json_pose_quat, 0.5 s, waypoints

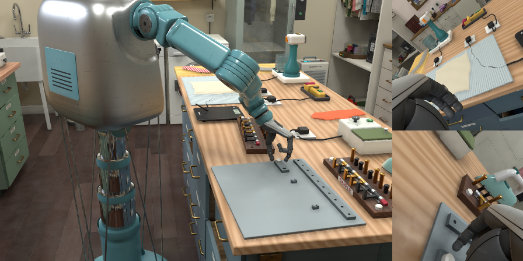R 307 -527 33, -17 -11 -98, 55 -83 0, 19, tips 15 23 124, 15 70 125, 7 44 74. L 481 320 223, 0 0 -100, -97 26 0, 60, tips 15 -9 125, 21 -84 126, 4 -85 125. Base. Camera -800 -1141 632, 69 62 -37, 67 -74 0
{"right": {"position": [0.307, -0.527, 0.033], "rotation": [0.029, 0.952, 0.288, -0.099], "gripper": 0.019, "thumb": [0.015, 0.023, 0.124], "index": [0.015, 0.070, 0.125], "middle": [0.007, 0.044, 0.074]}, "left": {"position": [0.481, 0.320, 0.223], "rotation": [0.000, -0.608, 0.794, -0.001], "gripper": 0.060, "thumb": [0.015, -0.009, 0.125], "index": [0.021, -0.084, 0.126], "middle": [0.004, -0.085, 0.125]}, "base": [0.000, 0.000, 0.000]}

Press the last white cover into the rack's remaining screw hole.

{"right": {"position": [0.306, -0.527, 0.029], "rotation": [0.030, 0.952, 0.289, -0.099], "gripper": 0.011, "thumb": [0.015, 0.028, 0.124], "index": [0.015, 0.065, 0.125], "middle": [0.006, 0.043, 0.074]}}
